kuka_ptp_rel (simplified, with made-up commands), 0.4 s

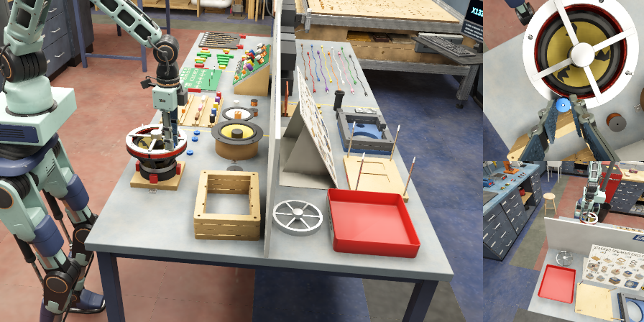R joints 35 29 31 109 -20 47 -162, 485 -79 172, 1 0 -100, 19 98 0, 23. Torso joints 437. Base. Camera 739 -1229 831, -3 85 -53, 100 6 4

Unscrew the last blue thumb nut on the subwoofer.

GRIP(38.4)
